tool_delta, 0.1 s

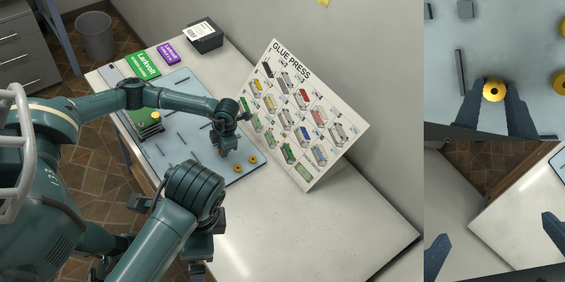R -4 617 195, 0 100 0, -7 0 100, 110. L 76 1019 634, 0 100 0, 33 0 -94, 26. Base. Camera 1054, 3 84 55, 100 -4 0

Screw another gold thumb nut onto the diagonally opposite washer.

L499499489500500500494 B500500500
